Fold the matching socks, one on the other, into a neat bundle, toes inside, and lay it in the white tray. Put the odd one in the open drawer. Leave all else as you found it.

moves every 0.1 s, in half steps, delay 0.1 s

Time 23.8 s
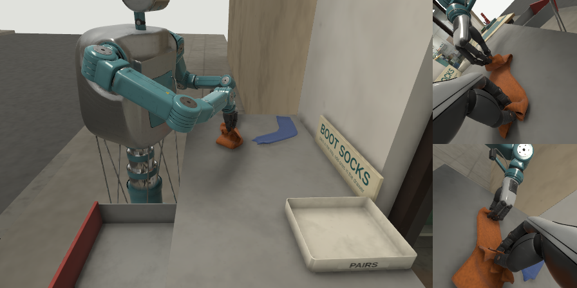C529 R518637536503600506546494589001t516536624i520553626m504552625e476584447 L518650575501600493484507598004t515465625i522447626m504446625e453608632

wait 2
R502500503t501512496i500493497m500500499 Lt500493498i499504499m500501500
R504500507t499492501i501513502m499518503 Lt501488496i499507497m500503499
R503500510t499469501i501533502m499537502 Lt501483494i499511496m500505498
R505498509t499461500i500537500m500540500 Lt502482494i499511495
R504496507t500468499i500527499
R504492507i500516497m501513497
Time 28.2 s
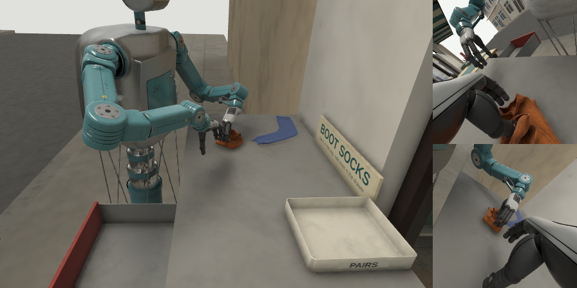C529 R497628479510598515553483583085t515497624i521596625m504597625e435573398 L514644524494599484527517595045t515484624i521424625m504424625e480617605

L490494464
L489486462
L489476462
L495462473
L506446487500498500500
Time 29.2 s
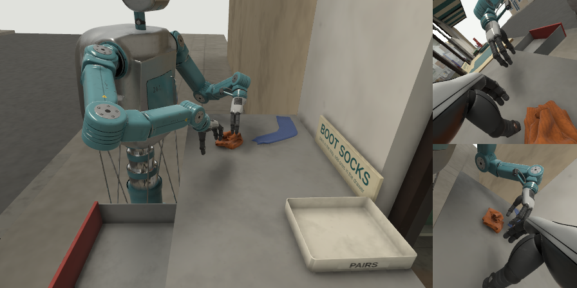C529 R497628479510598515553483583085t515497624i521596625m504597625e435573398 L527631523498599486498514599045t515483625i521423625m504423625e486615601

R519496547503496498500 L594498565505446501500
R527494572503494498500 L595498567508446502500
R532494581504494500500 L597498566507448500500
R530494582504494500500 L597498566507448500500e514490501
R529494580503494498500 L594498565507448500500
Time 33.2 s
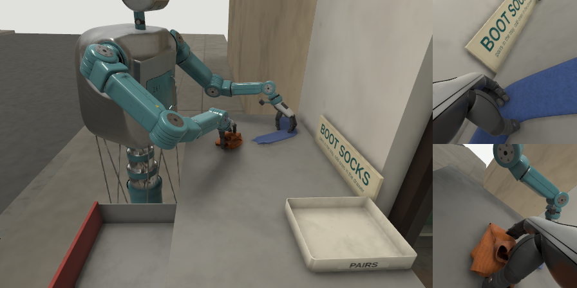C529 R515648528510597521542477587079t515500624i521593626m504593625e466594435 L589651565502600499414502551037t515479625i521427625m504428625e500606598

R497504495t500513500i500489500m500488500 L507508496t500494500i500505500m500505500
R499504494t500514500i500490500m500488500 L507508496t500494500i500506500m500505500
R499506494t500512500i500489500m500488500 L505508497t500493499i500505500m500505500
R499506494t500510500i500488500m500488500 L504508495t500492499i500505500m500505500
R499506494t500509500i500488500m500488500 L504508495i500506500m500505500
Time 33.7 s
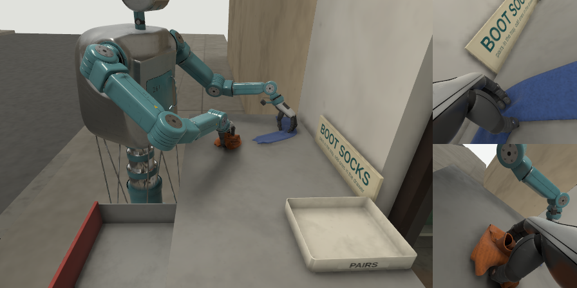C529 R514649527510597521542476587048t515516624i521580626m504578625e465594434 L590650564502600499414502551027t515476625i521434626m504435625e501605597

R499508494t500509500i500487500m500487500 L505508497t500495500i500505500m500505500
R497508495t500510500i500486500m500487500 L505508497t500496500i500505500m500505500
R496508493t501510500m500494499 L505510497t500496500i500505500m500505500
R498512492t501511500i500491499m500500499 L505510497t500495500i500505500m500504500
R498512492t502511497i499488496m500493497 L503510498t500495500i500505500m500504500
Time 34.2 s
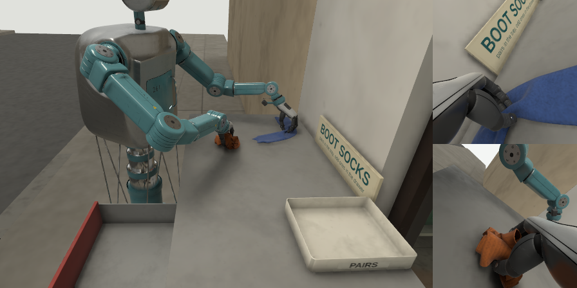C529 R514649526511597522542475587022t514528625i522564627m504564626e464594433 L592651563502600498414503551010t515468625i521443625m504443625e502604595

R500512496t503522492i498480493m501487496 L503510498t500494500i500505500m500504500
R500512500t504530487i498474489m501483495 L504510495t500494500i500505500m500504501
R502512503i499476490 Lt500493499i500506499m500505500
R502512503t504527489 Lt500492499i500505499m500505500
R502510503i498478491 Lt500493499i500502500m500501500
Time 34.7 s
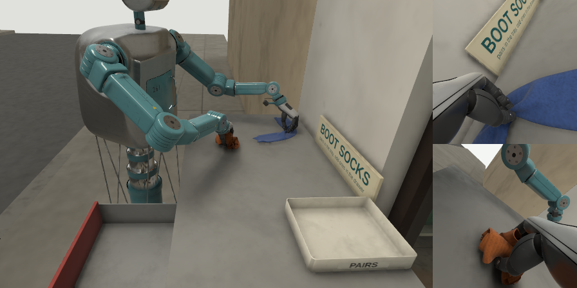C529 R514649526511597522542475587013t514532624i525559626m505560625e464594433 L593650563502600499414503551001t515465626i521449626m504449626e503603594

R500510504i493481492 Lt501483495i499509497m500504498
R500510504 L498510501t502472489i498517493m501508496
R501510506t504528489 Lt504464483i498522489m501511494
R503508505t504527490
R504508507t504526491i495483493m500489496
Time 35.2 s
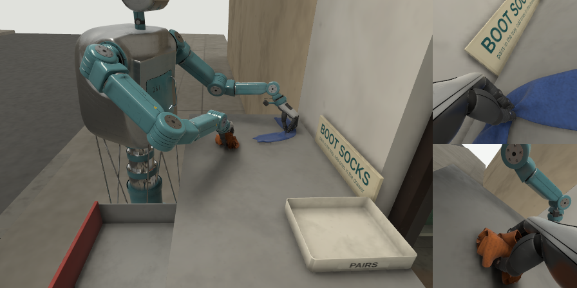C529 R515649527511597522542476587013t514531624i525557625m505559625e465594435 L593650563502600499414502551000t516464626i521450626m505451625e503603594

R504508507t504525491 Li497522489
R502508508t504524491
R504508507t504523492i499483494m500490496
R504506507t504522493i500484494 L499510498
R504506507t504522493i499485494m500491497
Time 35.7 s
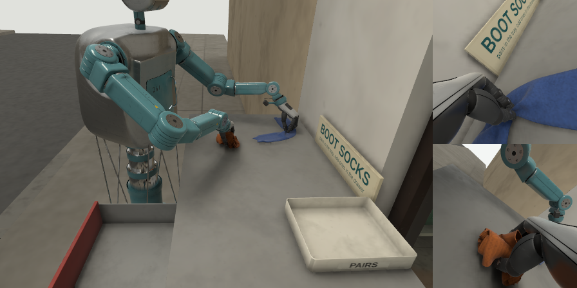C529 R515649528511597522542476587013t513530624i521557626m504558625e465594436 L593650563502600499414502551000t516463626i522450626m506451625e503603594

R504508507t504521493i498486494
R504508507t504521494i498486495
R503508505t504520494i499487495m500492497
R502506503
Rt503519494i499488495
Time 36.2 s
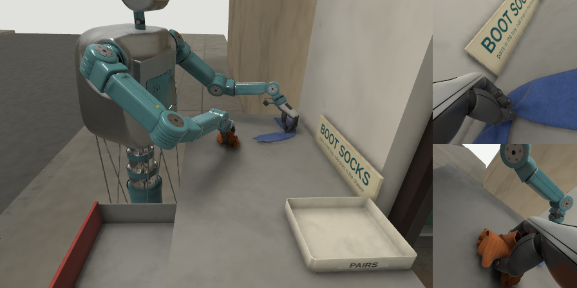C529 R516649530511597522542476587014t513529625i521556626m504557626e466594437 L593650563502600499414502551000t516463626i522450626m506451625e503603594

Rt503519495m501493497 L499512498
Ri499488496
hold
Rt504520494i499488495
Ri499488495
Rt503519495
hold
R501502502t503520494 L499506498t502467485i497520490
R502488499 L496488500499500498500t502470488i497518492m499507496
R502468496 L491460501497500495500t502473489i497517492
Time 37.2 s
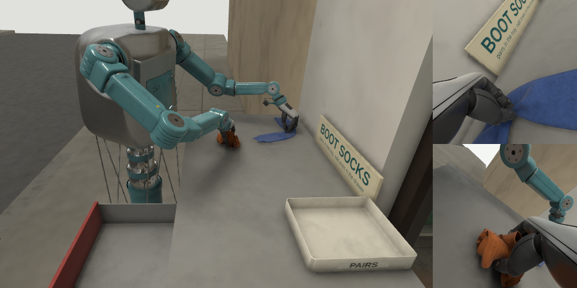C529 R516648530510597522542476587014t513528625i522556626m504557626e466594437 L593650563502600499414502551000t516463626i521449626m506451625e503603594

R505440492500498500500 L488422503494500490500t502475490i498516493m500506497
R507418491 L484398505492502486500t501475491
R510412485 L477392504492502486500t501476491i496515494
R513414478 L469394507492500486500i495514494m500504498
R517420469 L460396507488500484500t500477492
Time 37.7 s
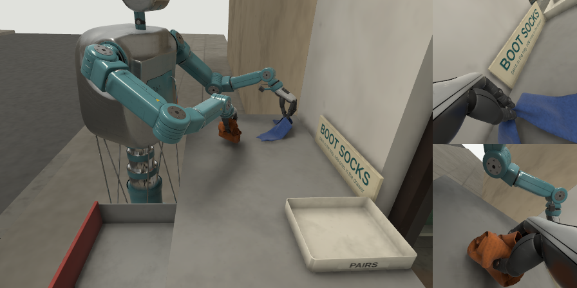C529 R518631527510597521542476588014t513529625i522556626m504557626e469587433 L589628563513599493415514551000t517463626i523449626m505453624e499605602

R522426459 L452400510487500482500
R528436449 L446404511488500479500
R531446442 L443408510488500479500t502478492
R531454442 L448416510488502484500e474508523
R527462451 L457428509490502487500e483504515
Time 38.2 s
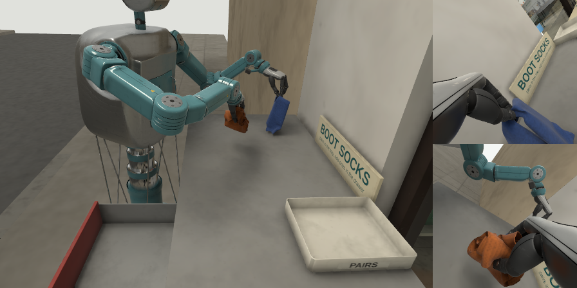C529 R525612513510597522542476588014t513529625i522556626m504557626e469575424 L575601566531593482420536548000t515463626i517448626m505453624e491607613

R521476464 L471448506494500490500
R515484477 L481468504496500493500
L491486501
R502498496
L500500500
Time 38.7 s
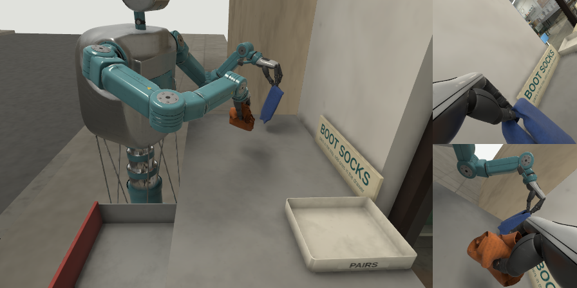C529 R528609508510597522542476588014t513529625i522556626m504557626e468573422 L571593567536591479422542547000t515463626i517448626m505453624e489607614

hold
hold
hold
hold
hold
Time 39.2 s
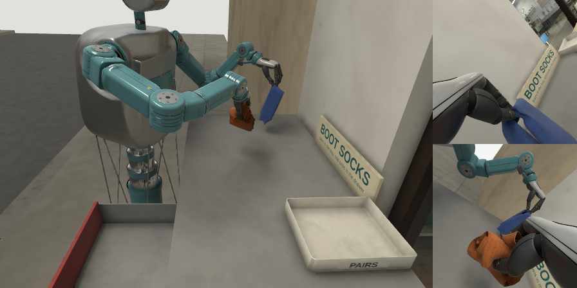C529 R528609508510597522542476588014t513529625i522556626m504557626e468573422 L571593567536591478422542547000t515463626i517448626m505453624e489607614

hold
hold
hold
hold
hold
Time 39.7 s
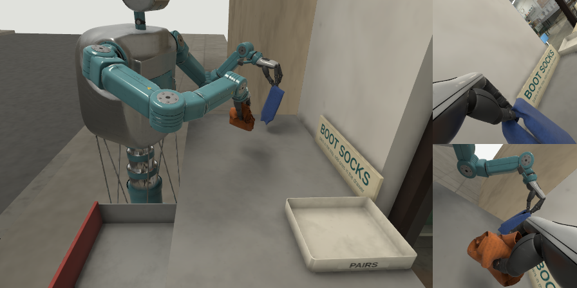C529 R528609508510597522542476588014t513529625i522556626m504557626e468573422 L571593567536591478422542547000t515463626i517448626m505453624e489607614

hold
hold
hold
hold
hold
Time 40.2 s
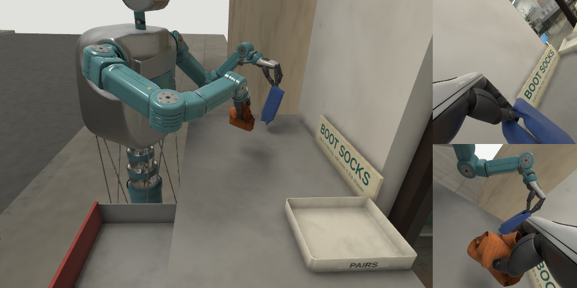C529 R528609508510597522542476588014t513529625i522556626m504557626e468573422 L571593567536591478422542547000t515463626i517448626m505453624e489607614

B500497507
B501491519
B502484534
R499500498 B504479547
B505475558
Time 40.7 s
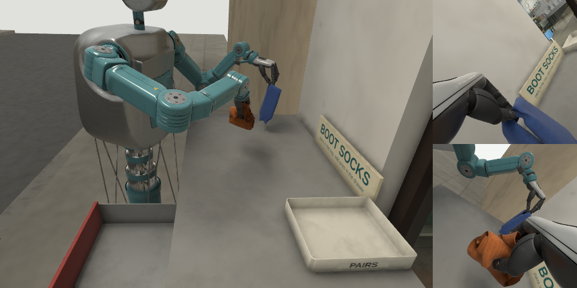C529 R528609513508597522533476591014t514529625i522556626m504557626e477573421 L566593575537591482418542539000t515463626i517448626m505453624e480607615

B506471566
B506469571
B506468573
B506469571
R500500500 B506471566
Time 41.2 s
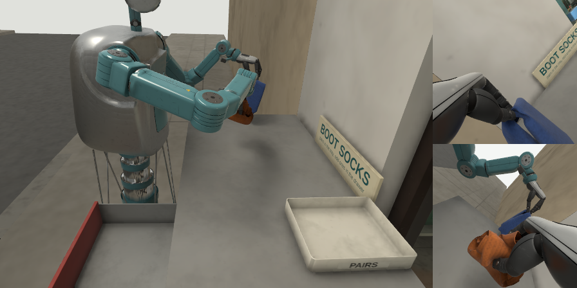C529 R527609526502597524508476597014t515529625i522557626m504557626e501573425 L547593596541591492411542517000t515463626i517448626m505453624e453607612

B505474558
R500500500502500499500 B504479548
B503485536
B502491521
hold
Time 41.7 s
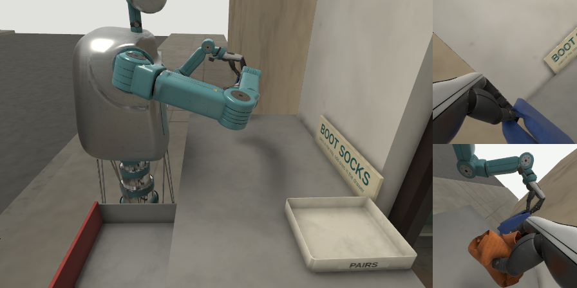C529 R525609534498597524493476597014t515529625i522557626m504557626e516573430 L533593606542591499409542502000t515463626i517448626m505453624e438607607

hold
hold
hold
hold
hold
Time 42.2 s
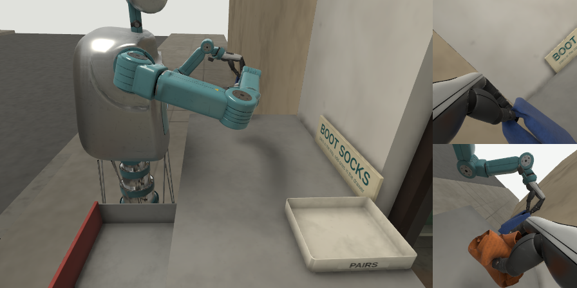C529 R525609534498597524493476597014t515529625i522557626m504557626e516573429 L533593606542591499409542502000t515463626i517448626m505453624e438607607

hold
hold
hold
hold
hold
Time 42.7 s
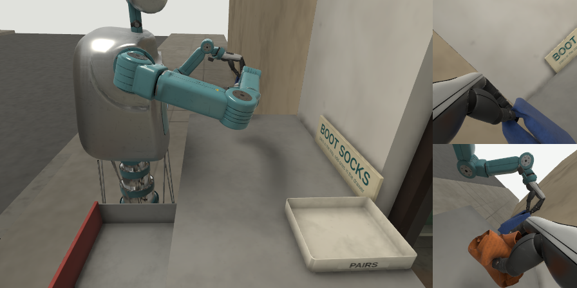C529 R525609534498597524493476597014t515529625i522557626m504557626e516573429 L533593606542591499409542502000t515463626i517448626m505453624e438607607

hold
R509500483500506500500
R519500465500514500500
R533500438500522500500
R544500421500530500500
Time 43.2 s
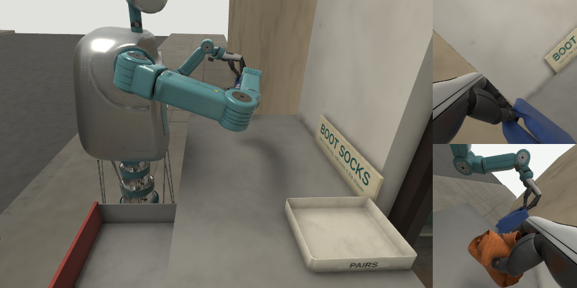C529 R529609527500597524501476597014t515529625i522557626m504557626e515573423 L533593606542591499409542502000t515463626i517448626m505453624e438607607

R549500410500534500500
R549500410500534500500
R549500410500534500500
R549500410500534500500e468486431
R549500410500534500500e468486438
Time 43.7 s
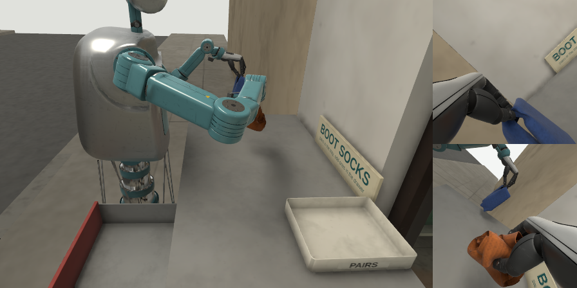C529 R540609506507597524528475593014t514529625i522557626m504557626e509572406 L533593606542591499409542502000t515463626i517448626m505453624e438607607

R549500410500534500500e465488442
R549502410500534500500e467490448
R549500410500534500500
R549500410498534501500
R550500412498534501500
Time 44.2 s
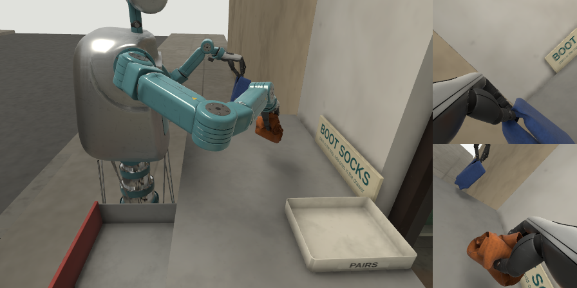C529 R555609481514597520557475578014t512529624i522557626m504558626e498568389 L533593606542591499409542502000t515463626i517448626m505453624e439607607

R550502412500536500500
R549500410500536500500t505519495
R549500410500534500500
R551500409499534498500
R550500412499534498500
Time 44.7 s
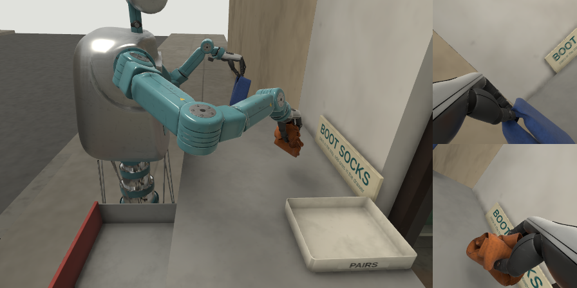C529 R566609460519597516576476560014t511529624i522556626m504558626e492567383 L533593606542591499409542502000t515463626i517448626m505453624e439607607

R550500412498536501500
R550502412498536501500e489488490
R550500412500534500500
R550498412499534498500
R549500410500536500500
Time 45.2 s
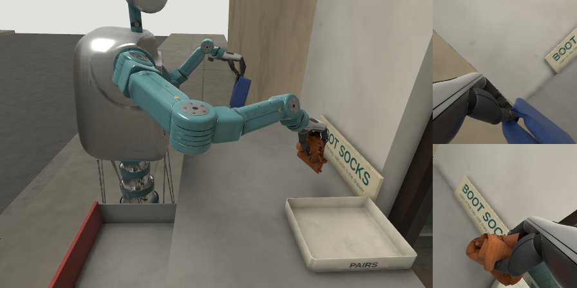C529 R581609434523597508592476531013t510529624i522556626m504558626e489565380 L533593606542591499409542502000t515463626i517448626m505453624e438607607

R552500411500536500500
R552500411500534500500
R550500412499534498500
R550500412499536498500
R550500412499536498500
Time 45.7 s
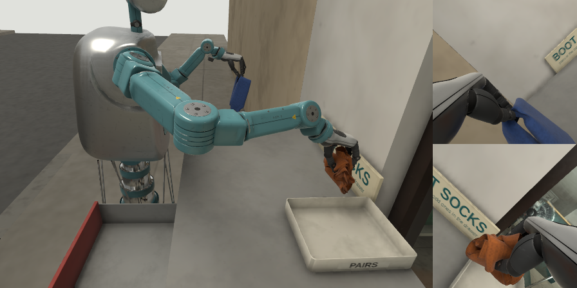C529 R592609413524597502597476504013t510529624i522556626m504558626e490565381 L533593606542591499409542502000t515463626i517448626m505453624e438607607

R550500412499536498500
R550504412497536499500e535498531
R549514418498536501500
R537540434500528500500
R522568454499518498500
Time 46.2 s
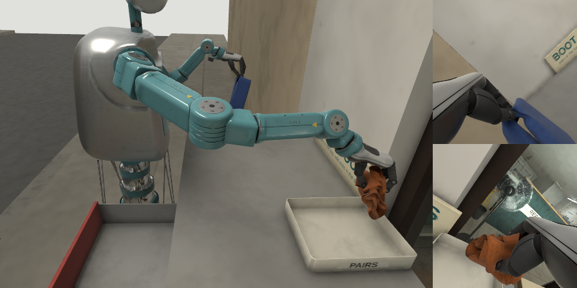C529 R605611390522597494594477474013t509529624i522555626m504558626e498566388 L533593606542591499409542502000t515463626i517448626m505453624e438607607

R499584479
R481586500
R468572512
R460556515
R454546516
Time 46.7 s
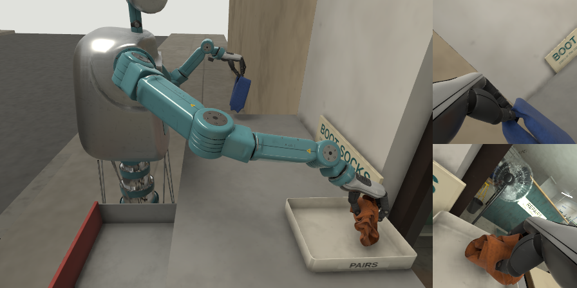C529 R602631387523597492592476470013t509529624i522555625m504558626e498574391 L533593606542591499409542502000t515463626i517448626m505453624e438607607

R451542515
R449538516
R450538518
R454536516
R461530512e482500485
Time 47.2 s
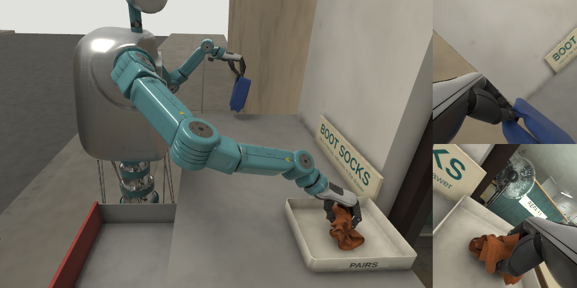C529 R589641392523597492592475470013t509529624i522555625m504558626e489577384 L533593606542591499409542502000t515463626i517448626m505453624e438607607

R471522510
R481514507
R490510503
hold
hold
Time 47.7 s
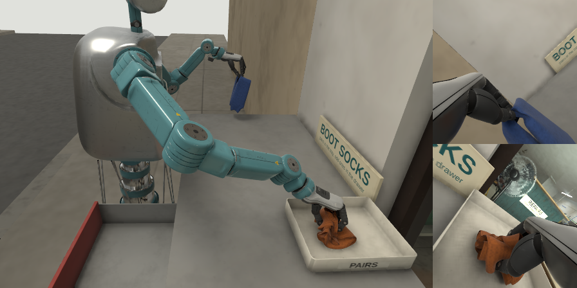C529 R583646393523597492592476470013t509529624i522555625m504558626e486578382 L533593606542591499409542502000t515463626i517448626m505453624e438607607

hold
hold
hold
R499500503
R499500503500502500500
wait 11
R498500501t507516496i499492497m500495497
R497500502t506504499i499505500m500505499
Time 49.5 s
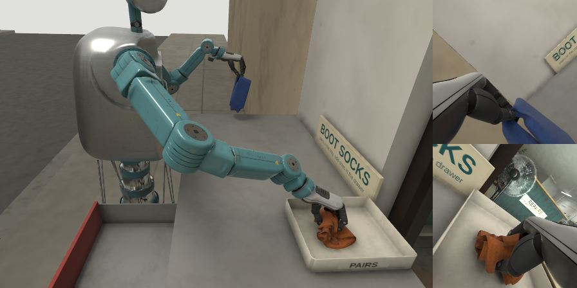C529 R583646394523597492592476469013t509529624i522555625m504558626e486578382 L533593606542591499409542502000t515463626i517448626m505453624e438607607

R496500500t506490500i499517500m500516499
R496500500t505485500i499520499m500519499
R496498500t504484500i500520499m500517499
R496498500i500512500m500509500
R497498502t500497500i500504500m500503500
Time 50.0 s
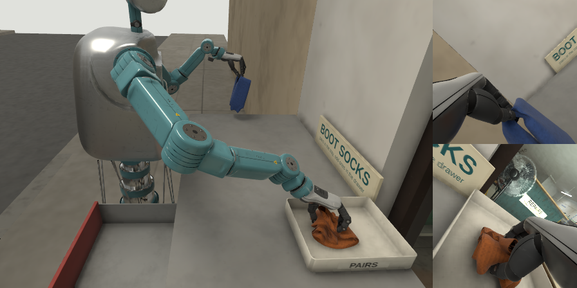C529 R582645394523597492592476469045t515517624i521576625m504577625e485578381 L533593606542591499409542502000t515463626i517448626m505453624e438607607

R495500503
Rt499502500
R496498500
R496498500t500501500
R497498502
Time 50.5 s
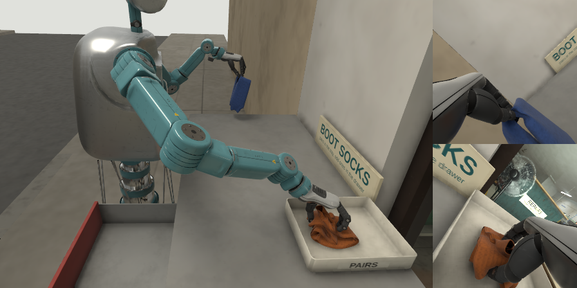C529 R581645394523597492592476469051t515514624i521580625m504580625e484577380 L533593606542591499409542502000t515463626i517448626m505453624e438607607

R497498502
R497492502 L499500491500502500500
R496476500 L498498450500510500500
R496458500 L496496403500518500500
R496448500 L492494377500522500500
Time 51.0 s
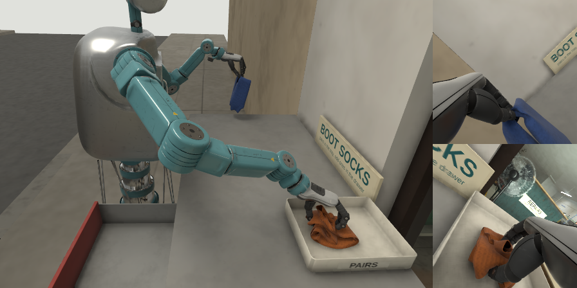C529 R580642395523597492592476469051t515514624i521580625m504580625e483575379 L533593600542591497409542506000t515463626i517448626m505453624e439608605

R497444502 L492496372500522500500
R494444506 L493496374500522500500e533516466
R489446509501498502500 L493496374498524501500e538514461
R480452517499492503500 L494494373498524501500e541510459
R469458526499484505500 L494494373500524500500e543508458
